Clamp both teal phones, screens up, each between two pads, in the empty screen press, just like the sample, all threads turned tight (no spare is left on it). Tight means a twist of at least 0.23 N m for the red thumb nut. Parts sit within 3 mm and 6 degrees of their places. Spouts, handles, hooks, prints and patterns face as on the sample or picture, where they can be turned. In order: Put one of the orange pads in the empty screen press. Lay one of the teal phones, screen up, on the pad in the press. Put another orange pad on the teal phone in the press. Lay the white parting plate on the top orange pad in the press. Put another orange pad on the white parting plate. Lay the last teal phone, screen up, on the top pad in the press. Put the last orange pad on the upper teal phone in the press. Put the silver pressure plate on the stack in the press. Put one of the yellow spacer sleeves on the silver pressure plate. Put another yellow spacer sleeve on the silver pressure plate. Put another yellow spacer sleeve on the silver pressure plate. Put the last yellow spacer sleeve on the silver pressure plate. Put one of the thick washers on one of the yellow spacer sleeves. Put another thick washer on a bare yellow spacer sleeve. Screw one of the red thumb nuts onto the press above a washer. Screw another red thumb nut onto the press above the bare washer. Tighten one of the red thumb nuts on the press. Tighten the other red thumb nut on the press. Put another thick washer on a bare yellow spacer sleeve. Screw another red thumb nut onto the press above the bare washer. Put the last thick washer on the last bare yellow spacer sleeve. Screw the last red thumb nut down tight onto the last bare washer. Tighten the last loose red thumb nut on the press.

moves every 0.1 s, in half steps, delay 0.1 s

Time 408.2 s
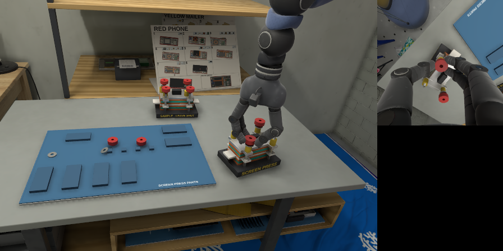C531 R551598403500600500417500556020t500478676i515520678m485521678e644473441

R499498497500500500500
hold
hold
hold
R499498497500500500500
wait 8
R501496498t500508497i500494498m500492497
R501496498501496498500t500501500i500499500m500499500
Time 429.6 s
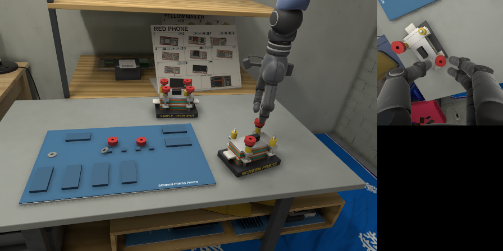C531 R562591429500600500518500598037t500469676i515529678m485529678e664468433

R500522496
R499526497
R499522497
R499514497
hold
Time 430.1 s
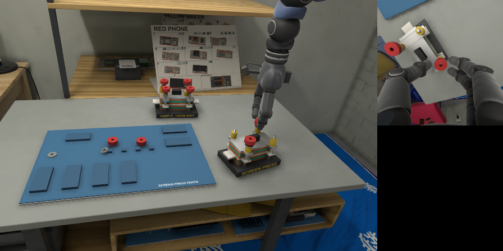C531 R562597429500600500518500598037t500469676i515529678m485529678e663471435

hold
hold
hold
Rt500504500i500497500m500495499
Ri500496500
R499498497500502500500t500504500m500495500
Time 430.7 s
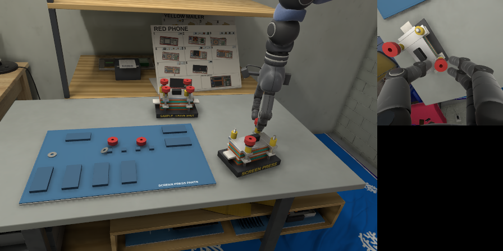C531 R562598429500600500518500598036t500470676i515529678m485528678e663471435

Rt500504500i500496500m500496500
R499496497500504500500t500504500i500496500m500496500
R499496497501506498500t500504500i500496500m500495500
R499496497501516498500t500504500i500496500m500496500
R497498496500528500500t500499500i500496500m500501500e502502501
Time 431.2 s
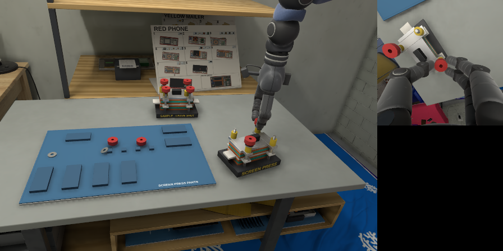C531 R562598429500600500521500598024t500476676i515523678m485522678e662471435

R499500497499536502500t500501500i500501500m500499500
R499500497500538500500t500510496i500494498m500491497
R499502497500538500500t500519493i500489496m500485495
R499502497500542500500t500520492i500486495m500484494
R498500499500564500500t500518493i500488496m500485495e503508502
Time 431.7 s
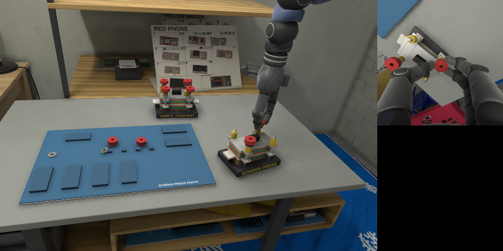C531 R562598429500600500549500587019t500478676i515520677m485520678e662472436

R498500499500586500500t500521491i500485495m500482494
R498500499500598500500t500524490i500483494m500480493e503510502
R500500500500600500500t500525489i500482493m500479492
R500500500500602500500m500480492e505512503
R500500500502602501500
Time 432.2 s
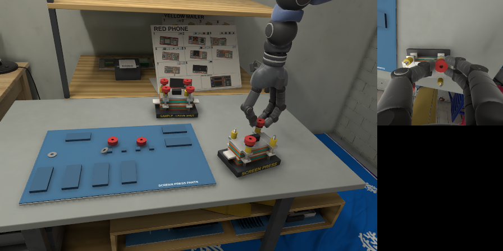C531 R562598429500600500595500531018t500479676i515519677m485520678e662473436

R500500500502600501500e508514502
R502500501500600500500
R502500501499602502500e509514500
R502500501500602500500
R503500499502602501500e506512501
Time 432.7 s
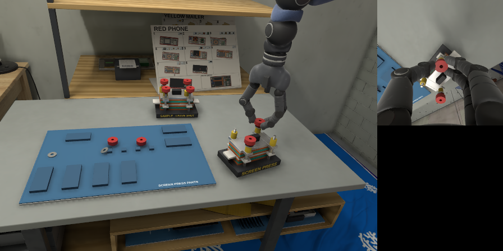C531 R562598430500600500583500444018t500479676i515519677m485520678e663476437

R503500499502602501500
R503500499500602500500e511514501
R503500499500600500500
R503500499500600500500e509510500
R504500497502600501500
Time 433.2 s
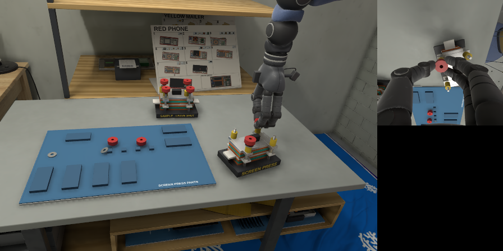C531 R563598430500600500505500400018t500479676i515519677m485520678e664478437

R504500497502598501500e509510500
R502500497500598500500
R502500497500596500500
R502500497500598500500e506510501
R502500497500598500500
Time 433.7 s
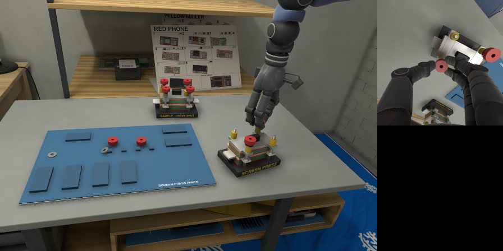C531 R563598430500600500426500433018t500480676i515519677m485520678e666480437

R500500496500596500500
R500500496500596500500e502510501
R500500496500598500500
R500500496500596500500e500508500
R500500496500598500500
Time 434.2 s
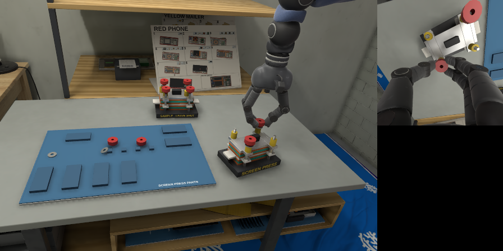C531 R563598429500600500401500514018t500480676i515519677m485520678e666482437

R499500497500592500500
R499500497500572500500e502508501
R499500497500546500500
R499500497500522500500
hold
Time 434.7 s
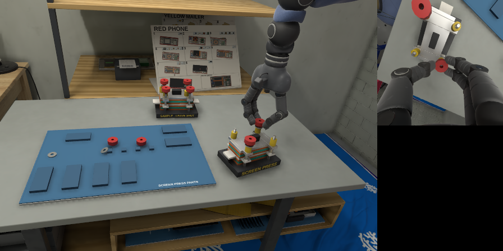C531 R563598429500600500433500574018t500480676i515519677m485520678e666483438

hold
R501498498t500517493i500487496m500485495
Rt500505498i500496499m500496499
R501496498501498498500t500499500i500501500m500501500
R501494498501494498500t500498500i500502500m500502500
R501496498500480500500t500497500i500503500m500503500
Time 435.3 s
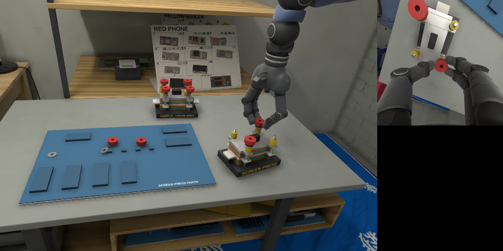C531 R563598429500600500435500576021t500478676i515521678m485521678e665483438

R501496498500464500500t500496500i500504500m500505500
R501496498500438500500t500495500i500506500m500506500e505498498
R501496498500416500500t500496500i500506500m500504500
R500498500500404500500t500497500i500503500e504496497
R500498500501402498500
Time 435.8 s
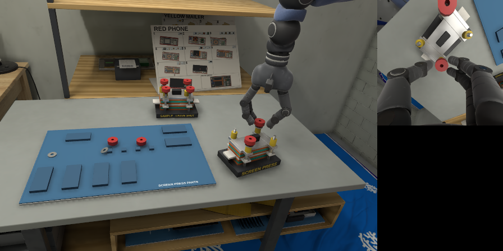C531 R563598429500600500406500535034t500472676i515528678m485528678e666482437

R500496500503402499500e504496497
R500496500500402500500
R500498500500402500500e504498497
R498498499500402500500
R498496499501404498500e500496500
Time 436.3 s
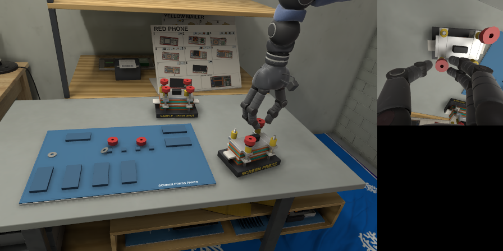C531 R563598430500600500414500449035t500471676i515529678m485528678e666480437

R497496501501404498500
R496496500500402500500e501494498
R497498498500402500500
R497498498500402500500e503496499
R497498496500402500500
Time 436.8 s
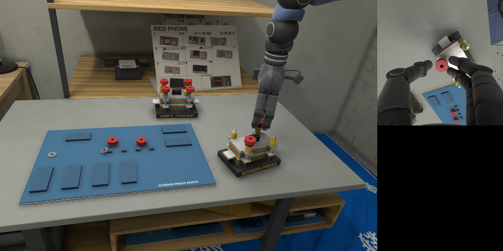C531 R563598430500600500485500401035t500471676i515529678m485528678e665478437

R497496498502404501500e499494497
R497496496503404499500
R497496496501402498500
R497498496500402500500e501498498
R497498496500402500500
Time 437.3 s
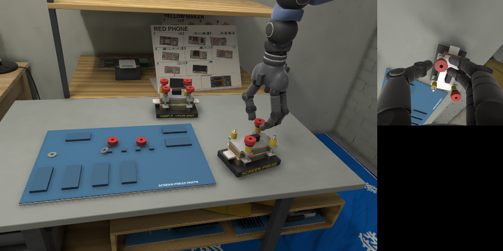C531 R562598430500600500567500426035t500471676i515529678m485528678e663477437

R498496495500402500500
R497498494500402500500e498496499
R498498495500404500500
R498496495501402498500e498494499
R501496494501402498500
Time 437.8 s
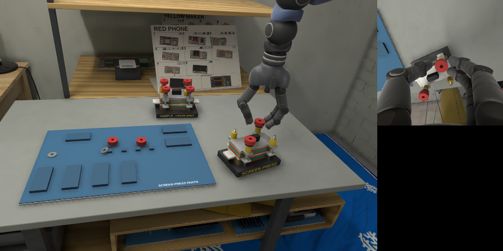C531 R562598430500600500600500506035t500471676i515529678m485528678e662474436

R501496494500402500500e502494497
R501498494500404500500
R500498496500404500500e504496497
R500498496500402500500
R502496497500412500500e506496497
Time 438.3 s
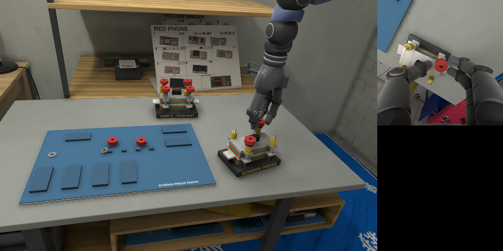C531 R562598429500600500559500581035t500471676i515529678m485528678e662472436

R502496497500436500500
R500496496500462500500
R500498496500482500500
hold
hold
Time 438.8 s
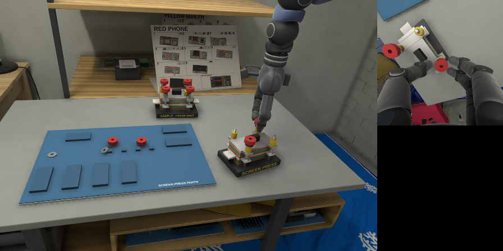C531 R562598429500600500520500598035t500471676i515529678m485528678e662471435

hold
R499496497t500504500i500496500m500495500
R499496497500502500500
Rt500504500i500496500m500495500
R498496499500504500500t500504500i500496500m500495500
Rt500504500i500496500m500495500
R499498497502506501500t500501501i500496501m500495500
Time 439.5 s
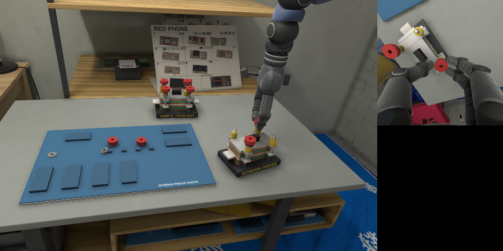C531 R562598429500600500522500598025t500475676i515524678m485522678e662471435

R499498497502516501500t500499500i500496500m500500499
R499498497500528500500t500510496i500494498m500492497
R499500497500534500500t500521491i500487494m500483493e500502500
R499502497500538500500t500523490i500486494m500481493
R499502497500538500500t500520492i500488495m500484494
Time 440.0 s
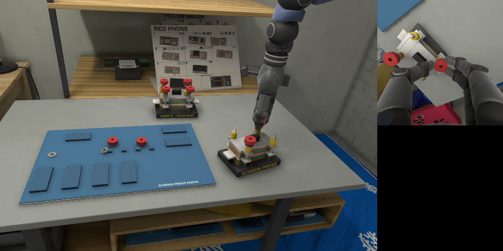C531 R562598429500600500539500592021t500477676i515520677m485520678e662472435

R499502497500542500500i500488496
R498502499500562500500t500522491i500486495m500482493
R498502499500586500500t500526489i500482494m500479492e503512504
R498502499500596500500t500527488i500481493m500478492
R497502501500598500500e504516505
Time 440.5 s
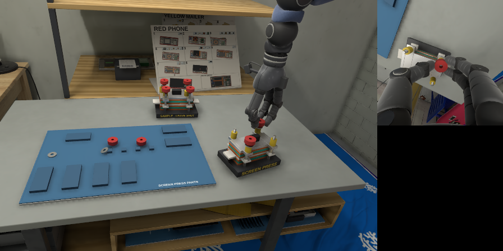C531 R562598429500600500579500561020t500478676i515520677m485520677e662473436

R499502502499598502500e506514501
R500502500499600502500
R500502500502598501500
R502502501500598500500e508514502
R502502501500600500500
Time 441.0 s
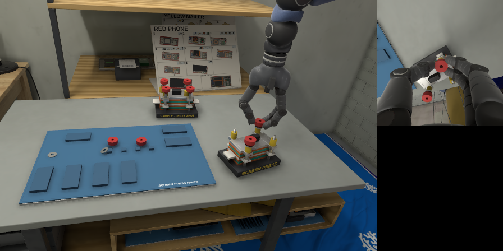C531 R562599430500600500597500478019t500478676i515520677m485520678e663475437

R502502501502600501500e508514502
R502502501502598501500
R502502501502598501500e511514501
R502502501500588500500
R502502501500568500500
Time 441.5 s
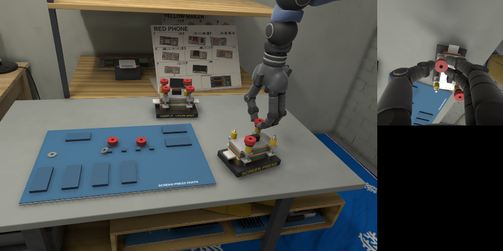C531 R562599430500600500544500410019t500478676i515520677m485520678e663477437

R500502500502540501500
R500502500502518501500e507502499
hold
hold
hold
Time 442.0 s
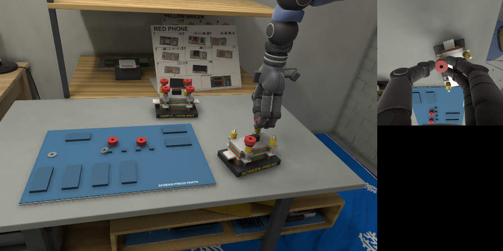C531 R563599430500600499512500401019t500479675i515520677m485520678e664478437

R500502500502506501500
R500504500502514501500
R500504500501524498500
R500504500501532498500
R501506498502538501500
